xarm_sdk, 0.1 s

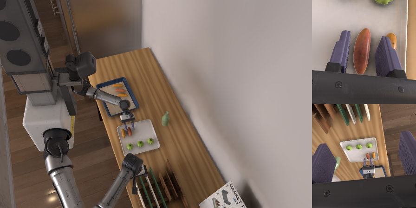R 395 -346 1278, 5 7 -100, -99 -14 -6, 94. L 403 153 913, 12 -79 -60, -99 -15 0, 39. Base. Camera 361 -870 2579, 12 59 -80, 99 -14 5
right.set_servo_cartesian([395.2, -346.4, 1278.1, -176.6, 3.4, -81.5])
right.set_gripper_position(850)
left.set_servo_cartesian([402.5, 153.2, 913.3, -179.9, -53.4, -81.5])
left.set_gripper_position(351)
base.move(0.0, 0.0, 0.0)

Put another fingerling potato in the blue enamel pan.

right.set_servo_cartesian([395.1, -346.6, 1278.2, -176.6, 3.4, -81.5])
left.set_servo_cartesian([404.6, 144.2, 891.3, -179.9, -53.3, -81.8])
left.set_gripper_position(252)
